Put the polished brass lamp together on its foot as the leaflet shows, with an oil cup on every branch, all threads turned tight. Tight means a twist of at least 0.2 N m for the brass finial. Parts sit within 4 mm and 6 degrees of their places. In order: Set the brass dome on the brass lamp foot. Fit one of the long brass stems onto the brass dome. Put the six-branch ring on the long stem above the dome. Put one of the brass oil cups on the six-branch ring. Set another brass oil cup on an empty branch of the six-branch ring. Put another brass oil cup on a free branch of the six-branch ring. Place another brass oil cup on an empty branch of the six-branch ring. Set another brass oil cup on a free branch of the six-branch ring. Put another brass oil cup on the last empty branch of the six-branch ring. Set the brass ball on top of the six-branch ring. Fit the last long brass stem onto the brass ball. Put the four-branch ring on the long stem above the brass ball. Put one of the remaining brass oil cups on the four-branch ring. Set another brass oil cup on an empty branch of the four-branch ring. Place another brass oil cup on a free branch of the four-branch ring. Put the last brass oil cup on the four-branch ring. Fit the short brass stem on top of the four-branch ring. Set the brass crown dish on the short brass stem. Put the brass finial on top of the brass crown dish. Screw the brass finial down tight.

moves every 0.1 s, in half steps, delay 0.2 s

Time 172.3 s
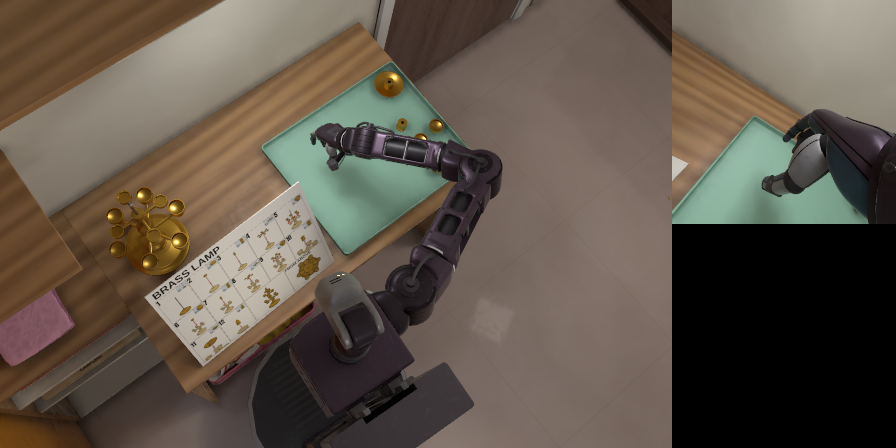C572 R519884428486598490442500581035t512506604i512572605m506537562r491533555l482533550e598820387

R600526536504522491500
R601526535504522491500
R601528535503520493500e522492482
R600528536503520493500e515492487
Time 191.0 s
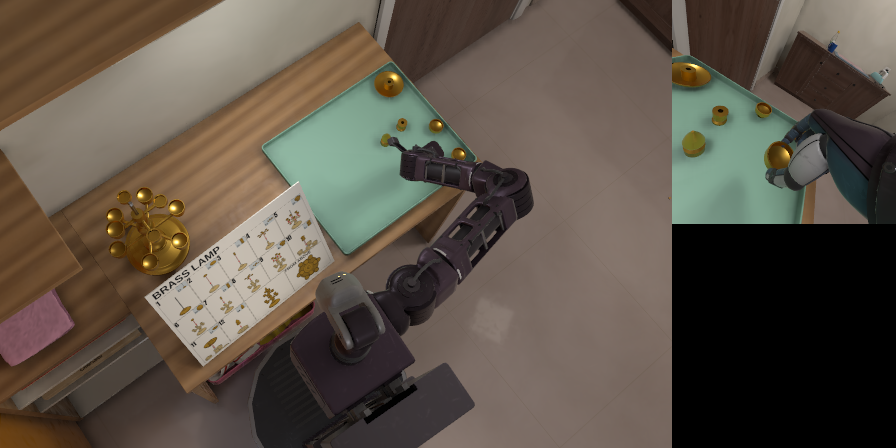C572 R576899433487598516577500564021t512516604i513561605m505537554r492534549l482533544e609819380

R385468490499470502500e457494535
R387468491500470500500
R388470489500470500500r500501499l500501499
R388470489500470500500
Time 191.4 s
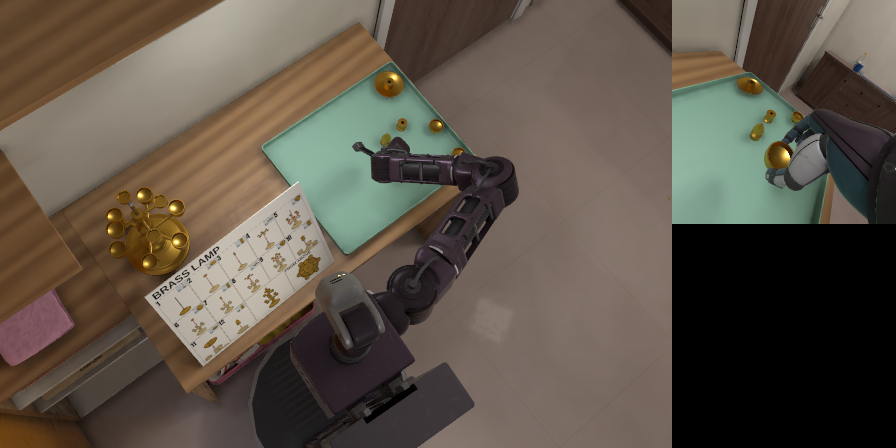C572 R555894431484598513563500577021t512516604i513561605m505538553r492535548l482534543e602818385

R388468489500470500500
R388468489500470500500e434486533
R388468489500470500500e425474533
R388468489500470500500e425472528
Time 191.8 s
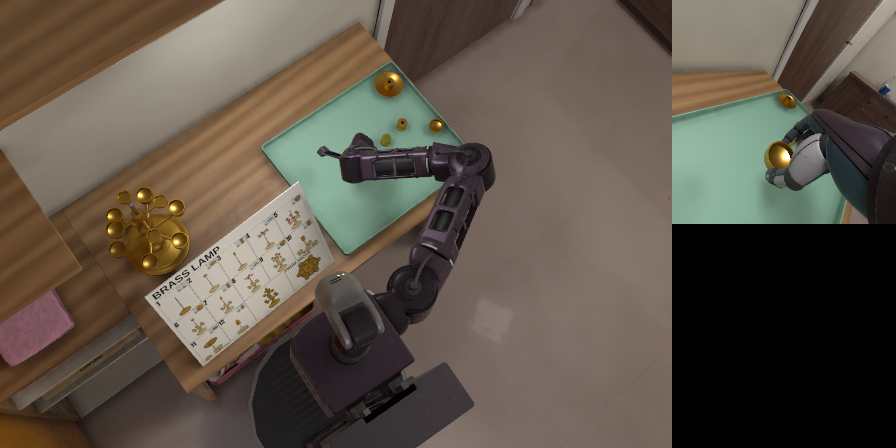C572 R529887428482598509543500590021t512516604i513561605m505538553r492536547l482535542e587817394

R390468485499470502500e424466524
R391466484501470503500e421470518
R390466479502470501500e425478513
R390466475500468500500e428482508
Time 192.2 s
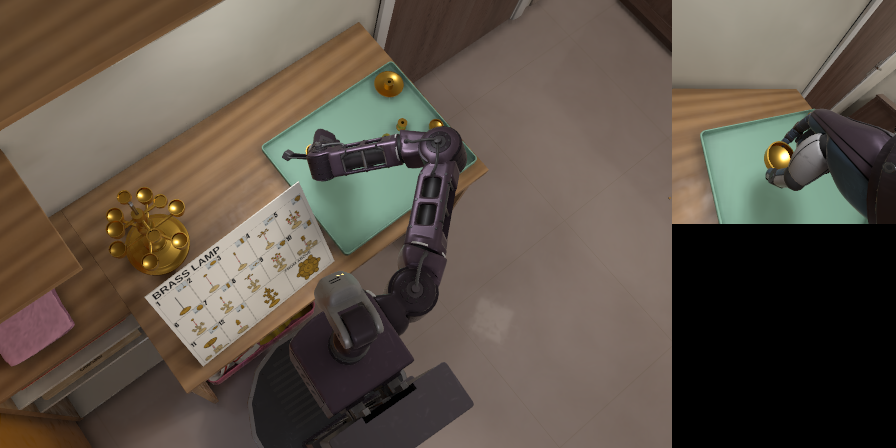C572 R506881426480598504522500598021t512516604i513561605m505538553r492536547l482535542e570811399

R393468469500468500500e429484504
R394466467500468500500e431486501
R395464464500468500500e428486497
R395466459499468502500e428482493
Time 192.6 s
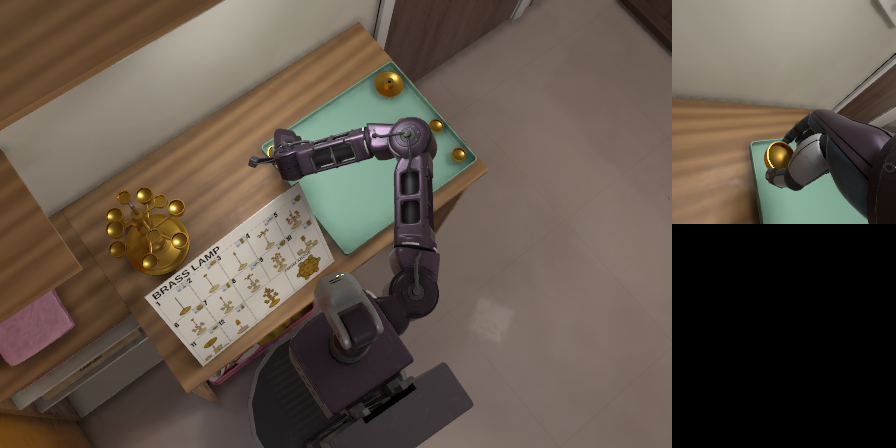C572 R486875421480598500502500600021t512516604i513561605m505538553r492536547l482535542e558808399

R396464457501468503500
R397464456502468501500
R397466456500468500500
R397466456500468500500
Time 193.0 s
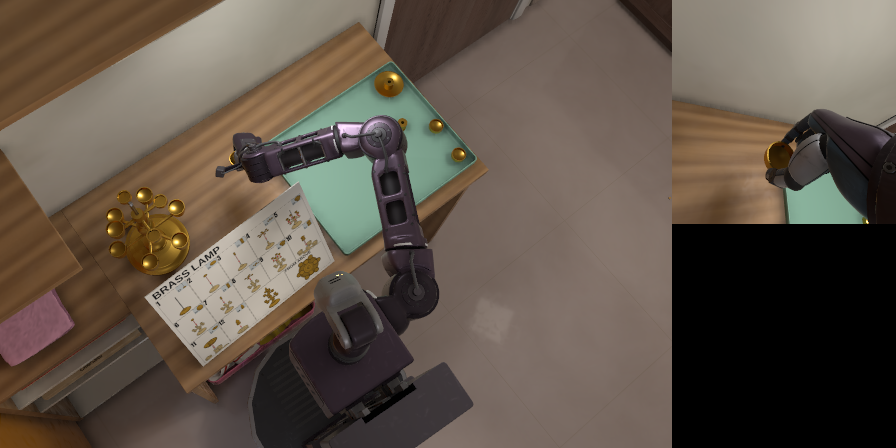C572 R461867412480598495476500597021t512516604i513561605m505538553r492536547l482535542e539804397

R397466456499468502500
R397466456501466503500
R397466456502466501500
R399466457502468501500
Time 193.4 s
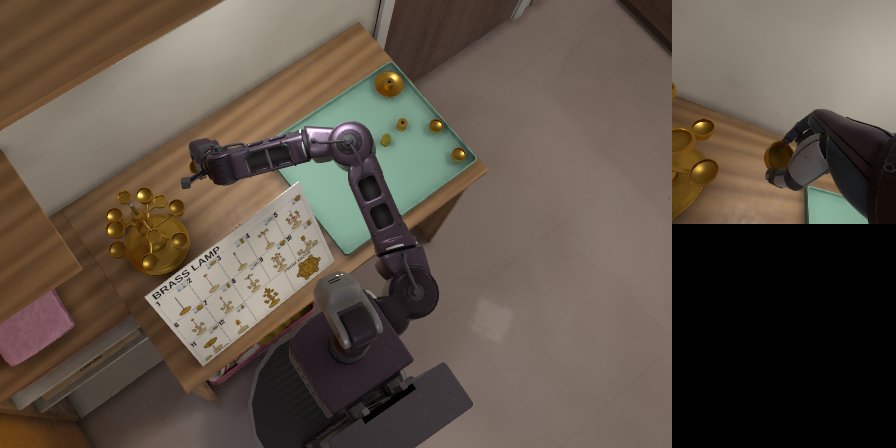C572 R442861404482598491457501590021t512516604i513561605m505538553r492536547l482535542e527804393

R397466456499468502500e421500447
R397464456501468503500e415510437
R408474461501472503500e419524433
R429496468500478500500
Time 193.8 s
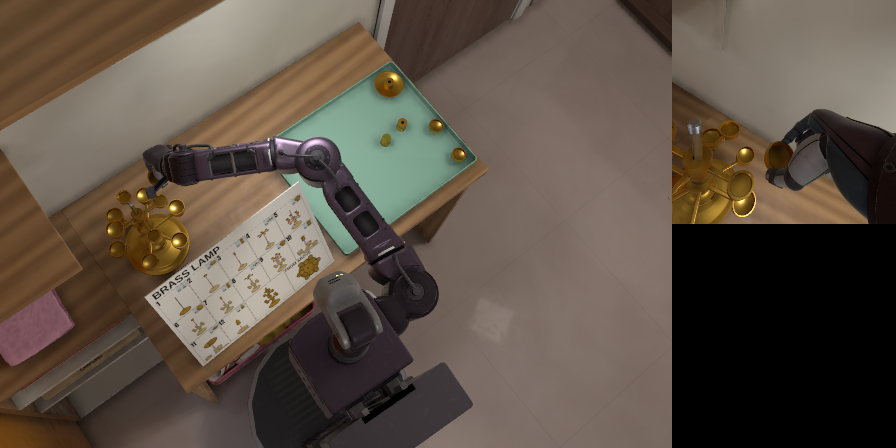C572 R418853393485598486434501575021t512516604i513561605m505538553r492536547l482535542e506805380

R454518480502486501500
R477534489502492501500
R495532497
R500518500
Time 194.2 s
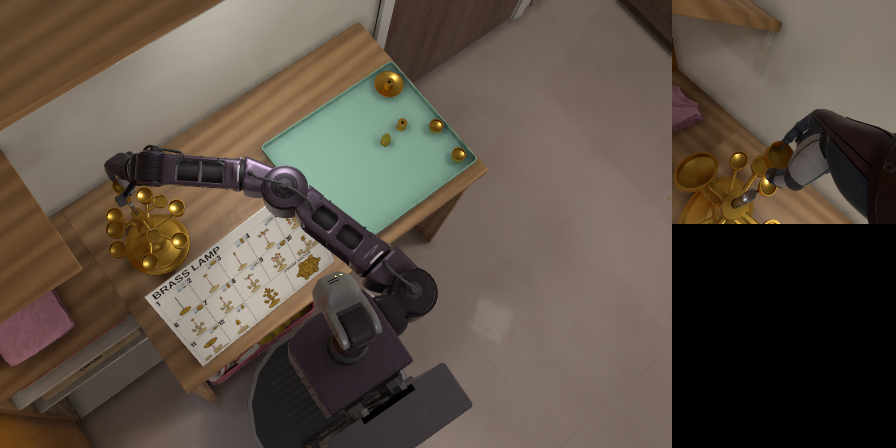C572 R405853387487598484424501565021t512516604i513561605m505538553r492536547l482535542e496809370

hold
hold
hold
hold
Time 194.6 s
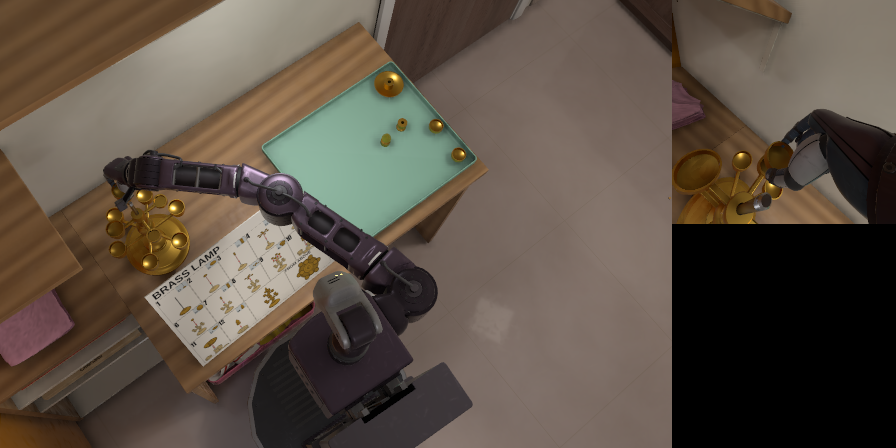C572 R404858387487598484424500565021t512516604i513561605m505538553r492536547l482535542e495812368

R503498499
R505498498
hold
hold
Rt503517497
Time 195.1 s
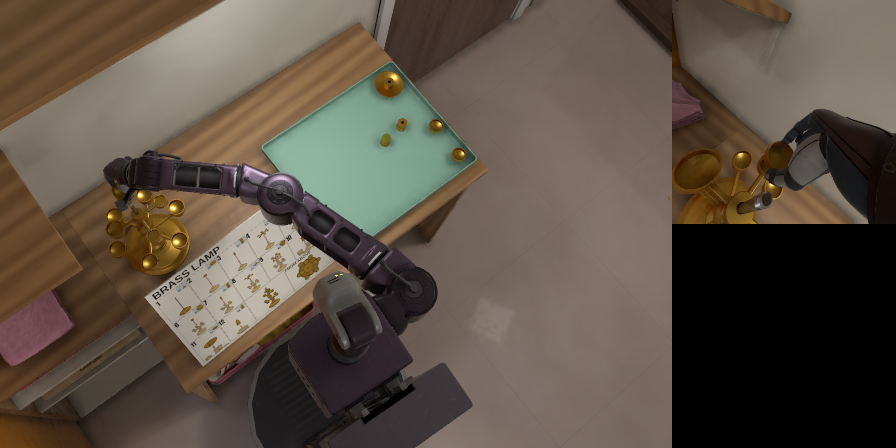C572 R405858387487598484424500565021t512516604i513561605m505538553r492536547l482535542e496812369

hold
hold
R498504495
R497510492
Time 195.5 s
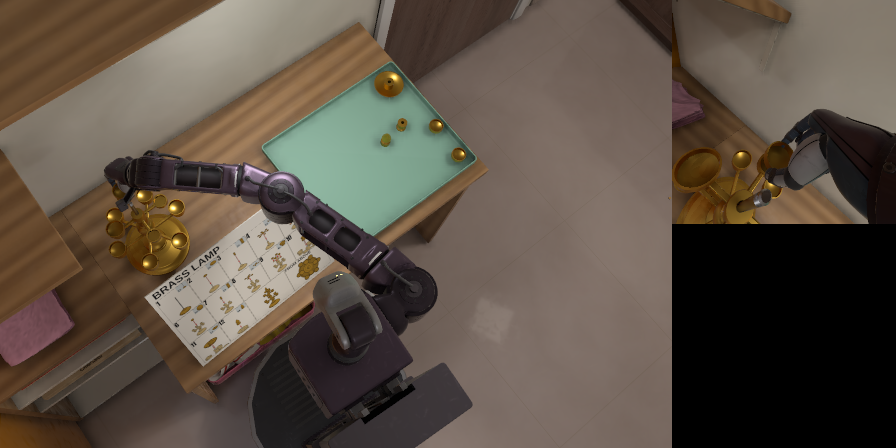C572 R405858387487598484424500565021t514516605i513561605m505538553r492536547l482535542e496812369

R499514493
R500516496t500513497i501487497
R501514498t500504499i500496499
R501508498t500499500i500501500
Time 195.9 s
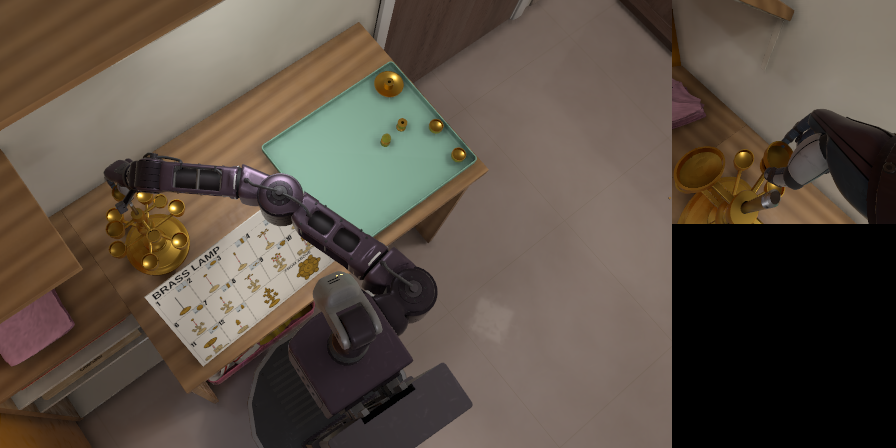C572 R404860386487598484424500565021t514516605i513561605m505538553r492536547l482535542e495814368

Rt500497500i500503500
Rt500495500i500505500
Rt500492500i501508500m500499504r500500503l500499503
Rt499495500i500506500m500500505r500499503l501497503
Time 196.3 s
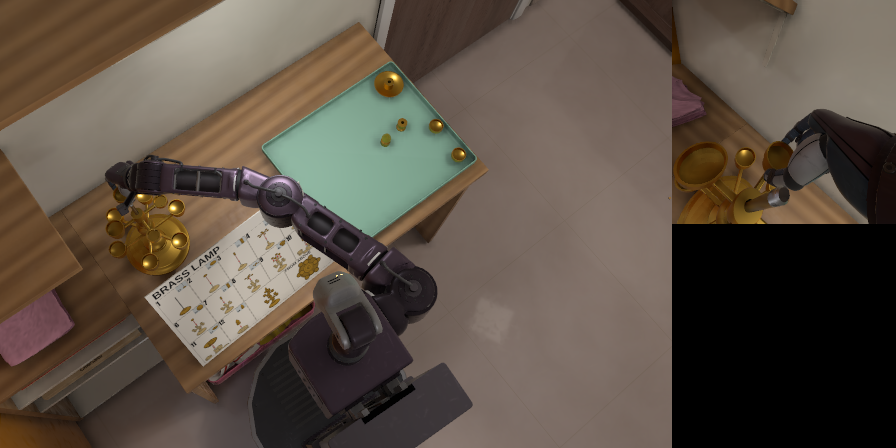C572 R404862386487598484424500565024t514514605i512564605m505538553r492536547l482535542e495815368

Ri500503500m500500505r500498506l500499504
Rm500500505r500500504
R503488499m500499504r500500503l500500501
R505468498m500499503r500500502l500500501
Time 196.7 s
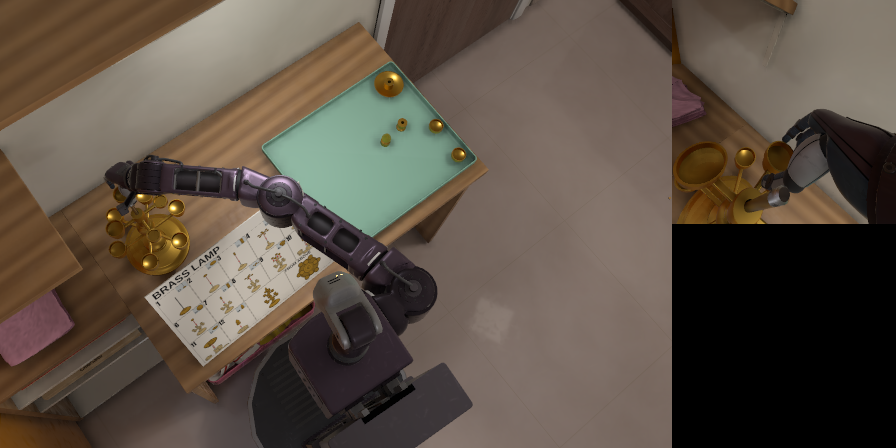C572 R404862386487598484424500565034t513508605i512570605m505538558r492535550l482533546e495815368

R518466504500502500500t500499500i500501500l500500501
R541482515500506500500m500500501r500500502
R567500527501510498500r500500502l501499503
R588514538501512498500i500501500
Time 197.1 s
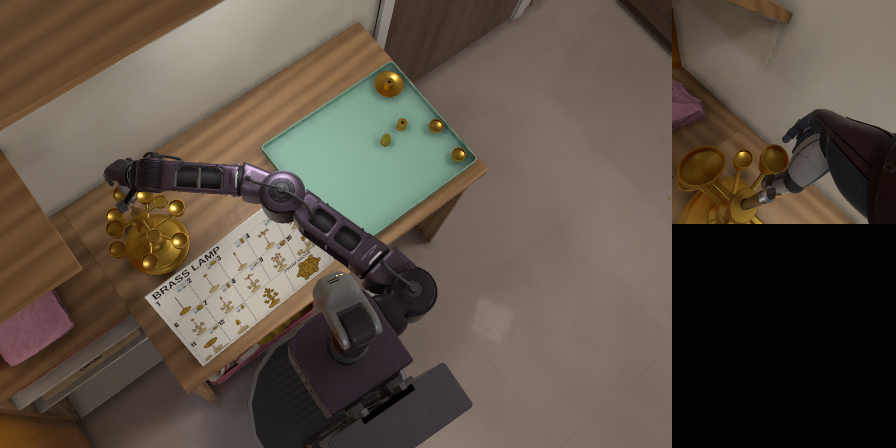C572 R406857387487598484424500565033t513508604i512570605m505536562r492534554l482534547e497812370

R600522541503512499500
R605524541502514496500
R605526541502514496500
R605526541502514496500
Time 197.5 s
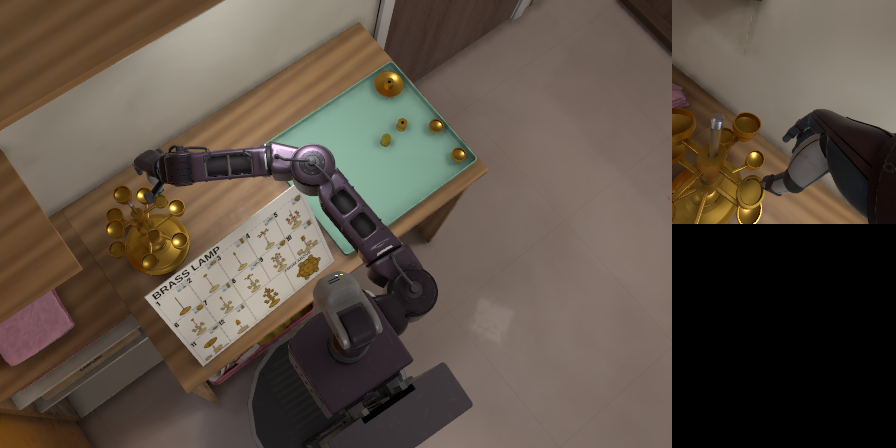C572 R425860396486598487430499572035t513507604i512572605m505537562r492534556l482533550e518811389

R604526543502514496500
R604526543500514496500
R602526542500514496500
R604524543502514496500
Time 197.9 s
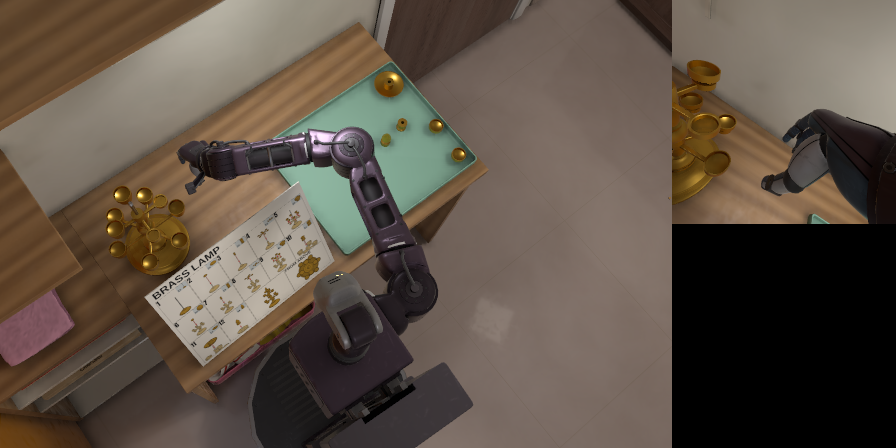C572 R444864404486599490437499578035t513507604i512572605m505537562r492534556l482533550e532813395

R604524543503514495500e588502511
R602524542502514496500e584502504
R601524539502514496500e584502500
R601524539502514496500
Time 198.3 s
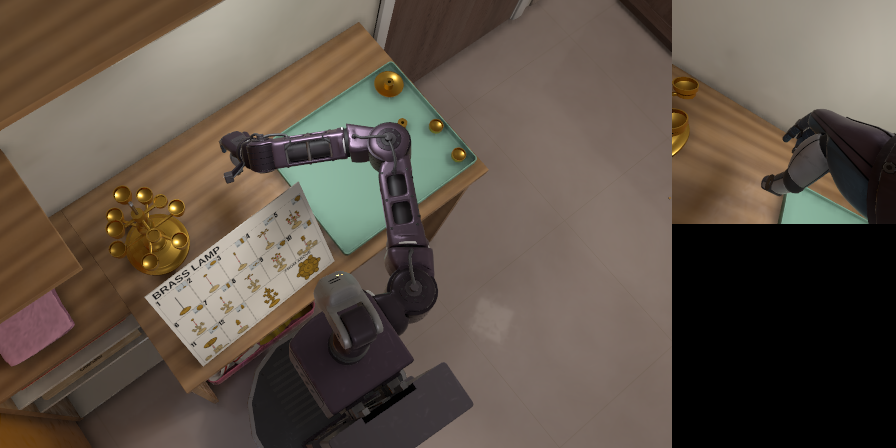C572 R466870414488599492446500584035t513507604i512572605m505537562r492534556l482533550e551815399

R604524538502514496500
R605522534502514496500
R607524531500514496500
R607524526500514496500e577498477
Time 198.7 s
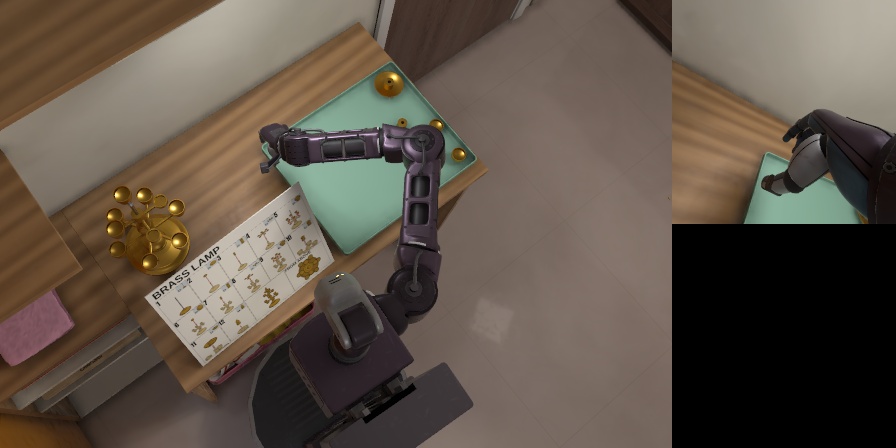C572 R487875423489599495454499589035t513507604i512572605m505537562r492534556l482533550e569816399

R606524524502514496500
R608524520502514496500
R609524516502514496500
R610522515502514496500
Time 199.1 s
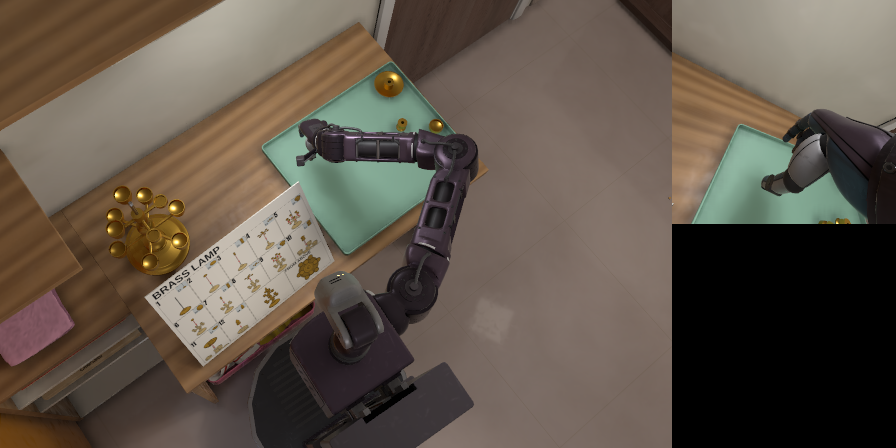C572 R510880430491599497464500593035t513507604i512572605m505537562r492534556l482533550e586817394

R611522513500514496500
R610524510500514496500
R608522509502514496500
R609522512502514496500
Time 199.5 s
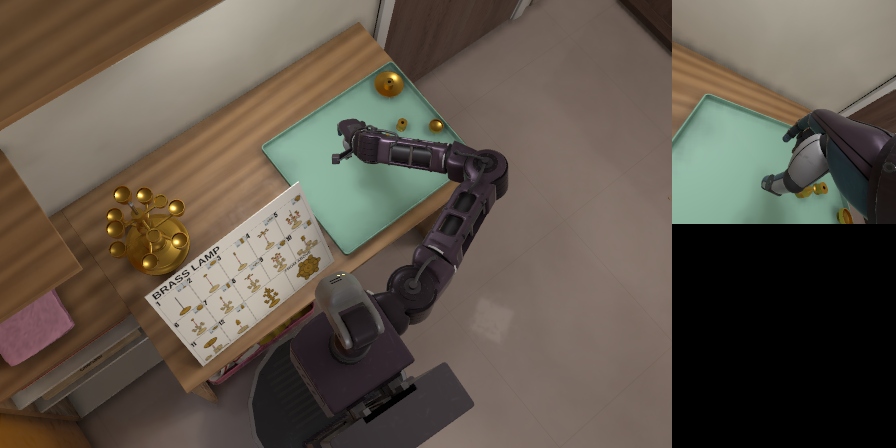C572 R533885434493600498473500596035t513507604i512572605m505537562r492534556l482533550e601817386

R611522513499514497500
R609524512499512497500
R609524512502512496500
R609522512502514496500
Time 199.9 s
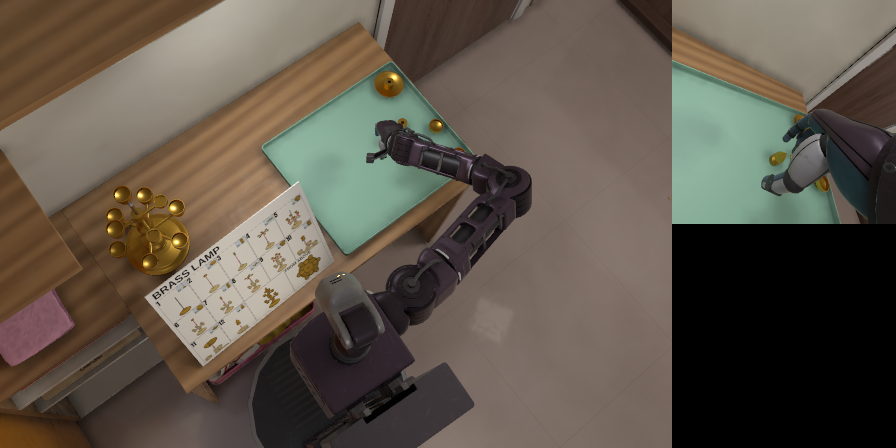C572 R557890437495600499483500599035t513507604i512572605m505537562r492534556l482533550e612817377

R610522510502514496500
R610522510500514496500
R611522513500514496500
R609524514500514496500
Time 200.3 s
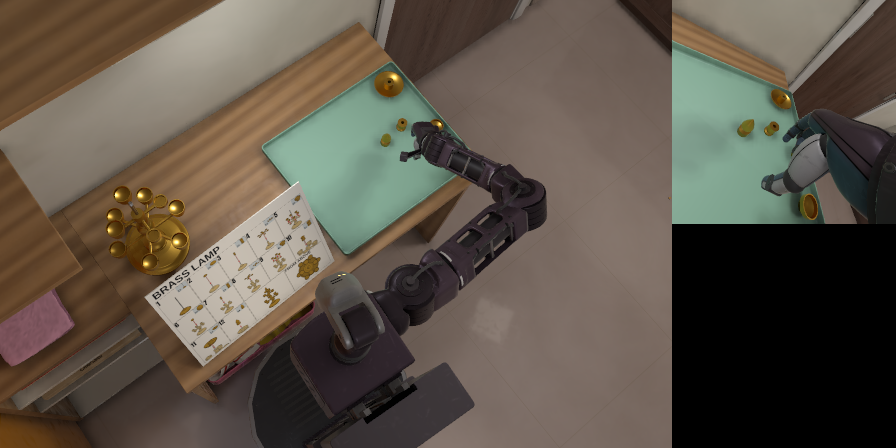C572 R580896440497600500492500600035t513507604i512572605m505537562r492534556l482533550e618816371

R601530510502512496500
R589538509501510498500
R563542508501508498500
R531542506
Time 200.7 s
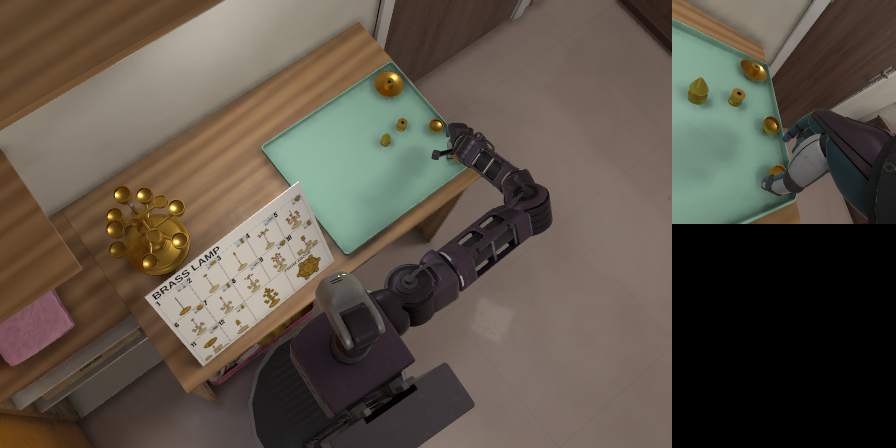C572 R603901443499600500502500600035t513507604i512572605m505537562r492534556l482533550e619816369

R506532501501502498500
hold
hold
hold
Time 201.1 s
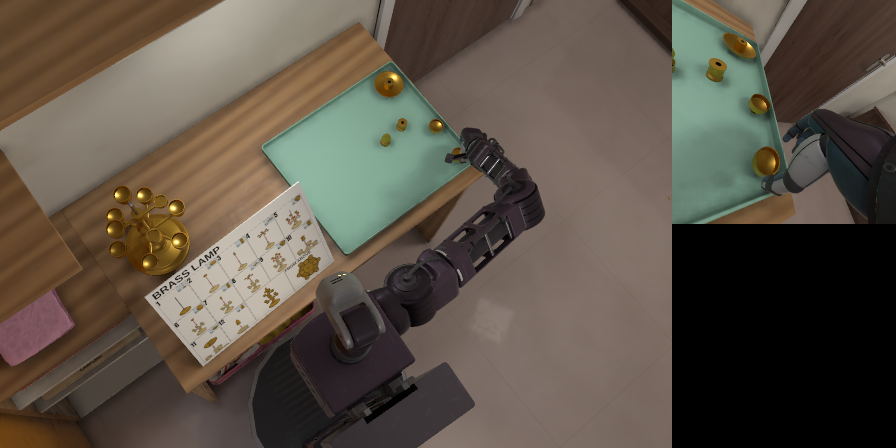C572 R612910444500600500506500600035t513507604i512572605m505537562r492534556l482533550e615820373

hold
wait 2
R495500497
hold
hold
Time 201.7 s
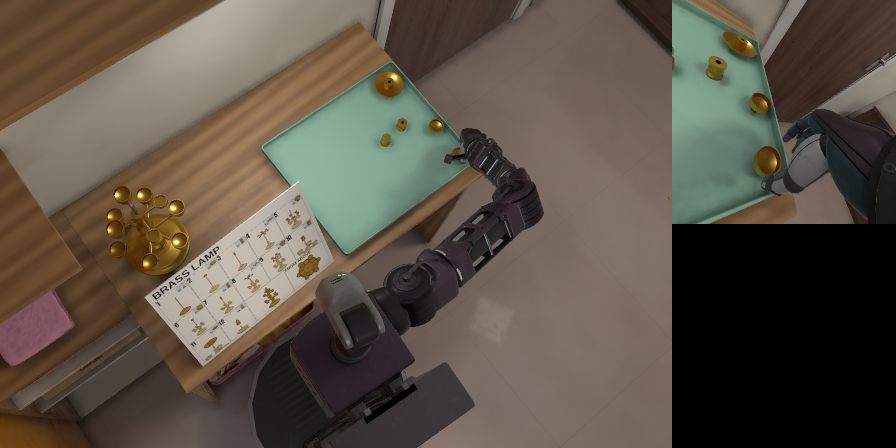C572 R612910444500600500506500600035t513507604i512572605m505537562r492534556l482533550e615820373

R497500496
hold
hold
R497512496
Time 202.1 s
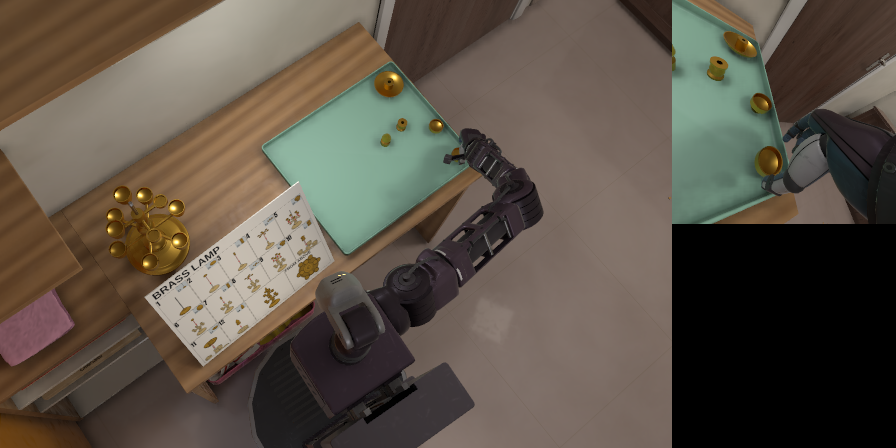C572 R611910444500600500506500600035t513507604i512572605m505537562r492534556l482533550e615820373

R497524496t500505500i500495500
R496528498
R496524498t500505500i500495500
Rt500504500i500495500
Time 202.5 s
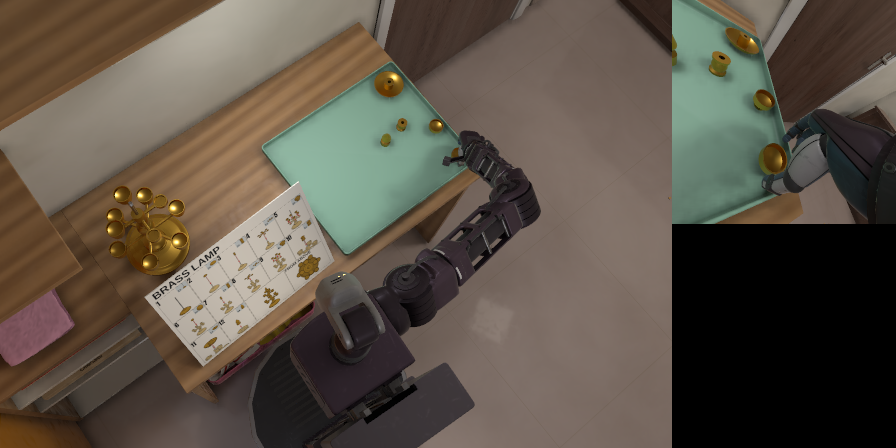C572 R611914444500600500506500600030t513510605i512568605m505537562r492534556l482533550e614822374

R499504497t500504500i500495500
Rt500504500i500495500
Rt500504500i500495500
Rt500499500i500499500
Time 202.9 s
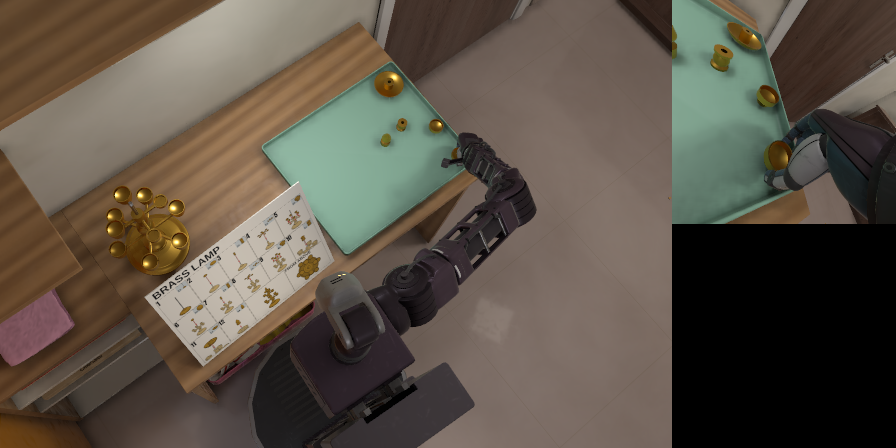C572 R611916444500600500506500600024t513514605i512564605m505537562r492534556l482533550e613823375

Rt500506499i501494499m500500499r500500499l500500499
Rt501512498i502488498m500500497r500500497l500500498
Rt501517496i502484496
Rm500500497l501500498
R496484498t501517496i502483496m500500497r499500498l501500498
R496460498r499500498
R485444495500498500500m500500497r500500498l500500498
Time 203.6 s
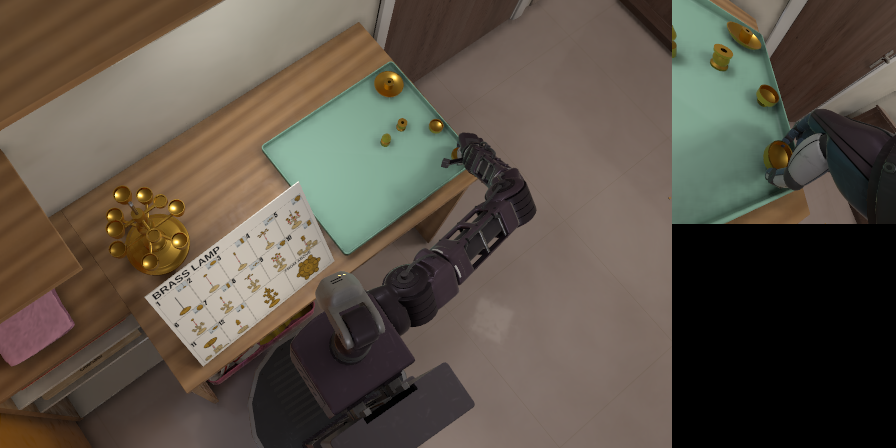C572 R611916444500600500506500600020t513516604i513561605m505537559r492534553l482533548e613823375

R463438494500494500500r500500498l500500498
R435446493500490500500
R407458491500484500500m500500498r500500498l500501498
R390468490500482500500
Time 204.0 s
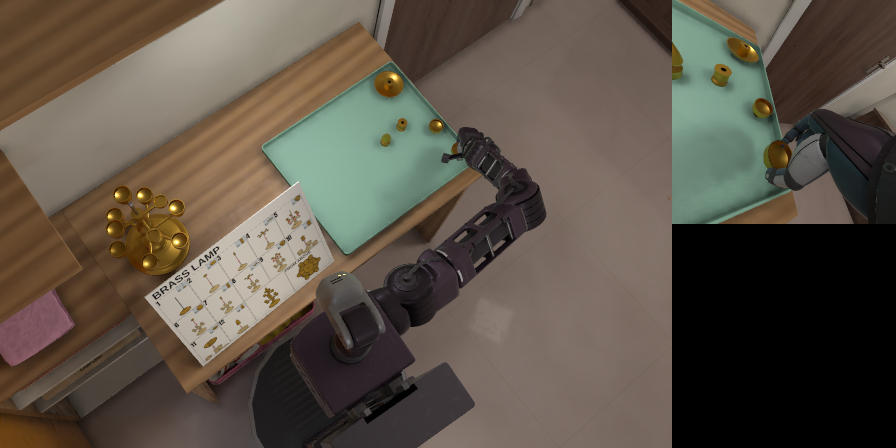C572 R608906444500600500504500600020t513516604i513561605m505537556r492534551l482533546e617818371

R383470491500480500500m500501498r500501498
R384470492499480502500
R384470492499480502500
R385470490498482499500
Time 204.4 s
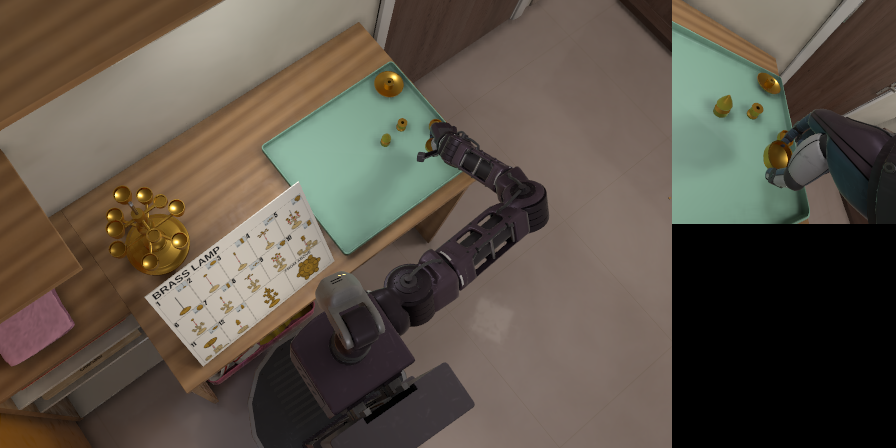C572 R587899442500600501492499600020t513516604i513561605m505537554r492534549l482534544e617816371

R387470491500482500500t502517497r500501499l500501499
R384470492500480500500
R387472491500480500500e459502540
R385470490500480500500
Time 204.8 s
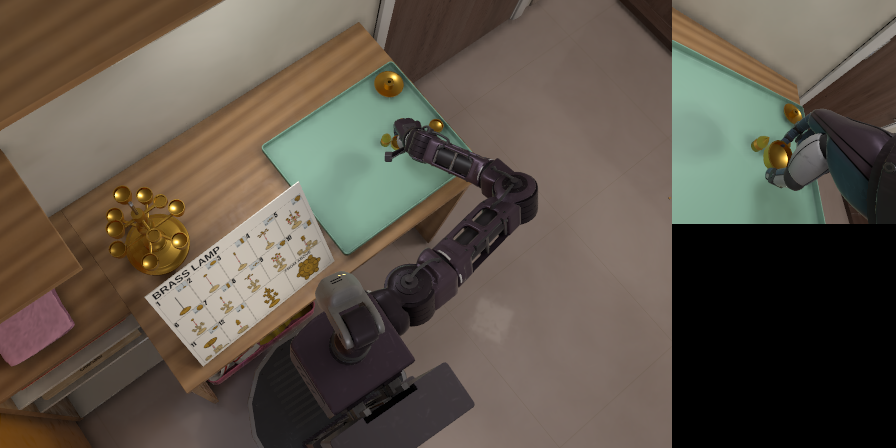C572 R563892440500600500478500598021t513516604i513561605m505538553r492535548l482534544e613818376

R386468493500480500500
R387470491499482502500
R388470489499482502500
R388470484500480500500
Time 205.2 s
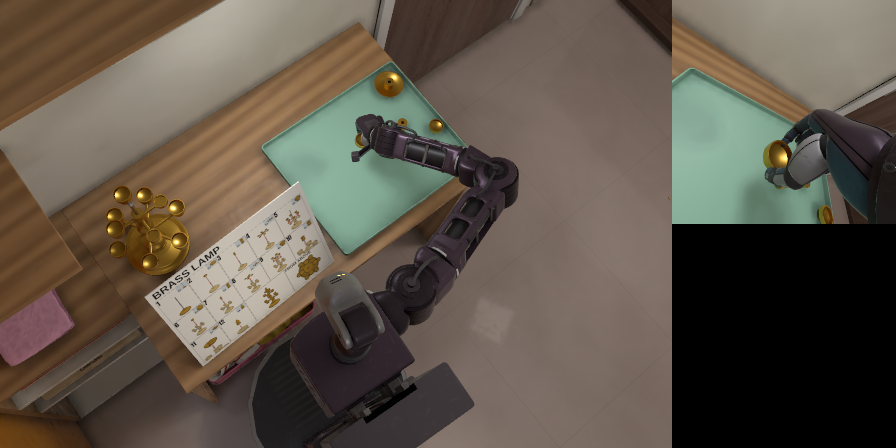C572 R540887438500600500464500593021t513516605i513561605m505538553r492536547l482535543e603818384

R388468480500480500500
R389468472500480500500e432496532
R394468463502480501500e433488528
R397466456502480501500e433492524
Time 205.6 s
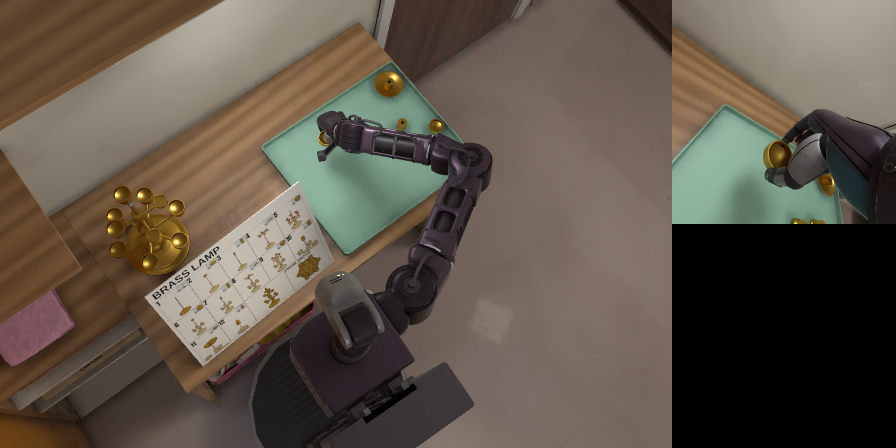C572 R516881435500600500452500588021t513516605i513561605m505538553r492536547l482535543e589819392

R402466449500480500500e433496519
R407468440500480500500e432492517
R408468432500480500500e431488514
R412468429500480500500e433490510
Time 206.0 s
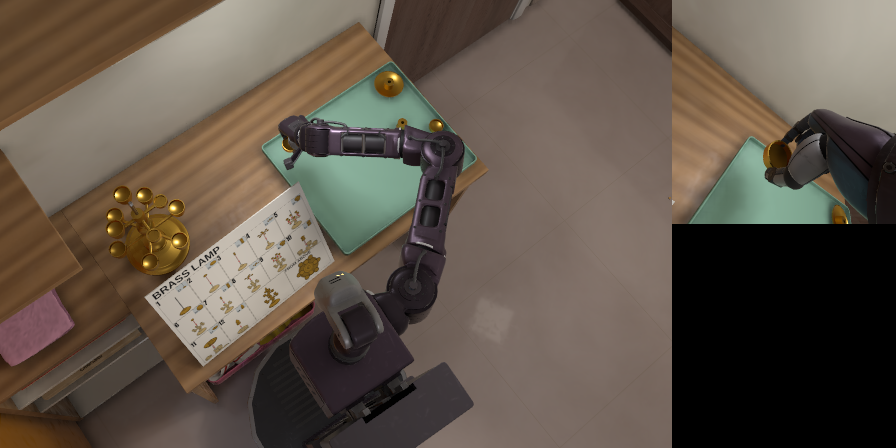C572 R495874426500600500440500580021t513516605i513561605m505538553r492536547l482535543e575818397

R413468426499480502500e430488507
R414470424499480502500
R416468425500482500500
R414468424500482500500
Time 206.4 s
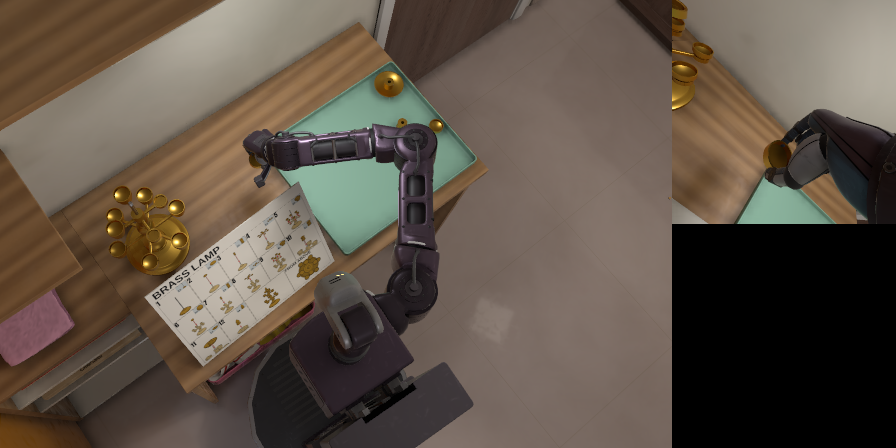C572 R474867410500600500428500569021t514516605i513561605m505538553r492536547l482535543e556815399

R414468424500480500500
R414470424500480500500e414482486
R416468425500480500500e417476478
R414468424501480503500
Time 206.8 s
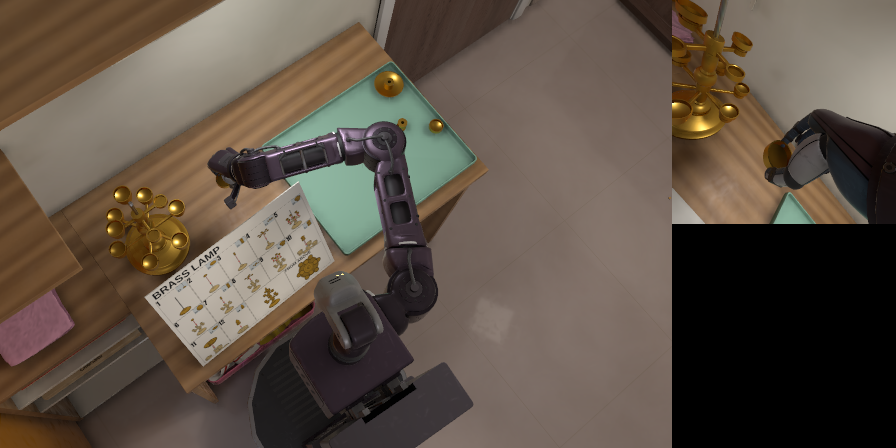C572 R458861396500600500420500560021t514516605i513561605m505538553r492536547l482535543e543813398

R414468424501480503500
R414468424500482500500
R415468422500482500500
R424480431499482502500e426490456
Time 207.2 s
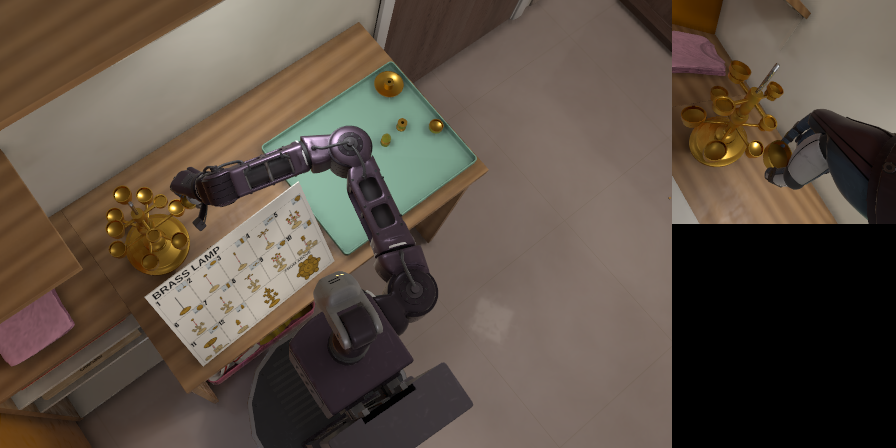C572 R441855381500600500412500548021t514516605i513561605m505538553r492536547l482535543e526810393

R442498446501486503500e446494464
R462516464502492501500e462510473
R483534481500496500500e483522485
R494534493499498502500
